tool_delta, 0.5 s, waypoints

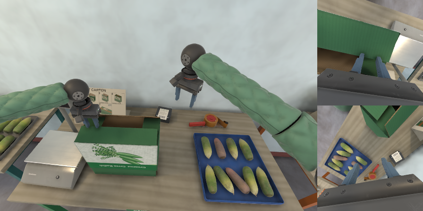R 127 423 496, -1 100 0, -78 0 62, 65. L -309 546 447, 0 100 0, -100 0 2, 35. Base. Camera 915, 2 68 74, 100 -2 0

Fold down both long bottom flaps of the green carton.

R382404494501499549500 L500489400500500537501 B500500500
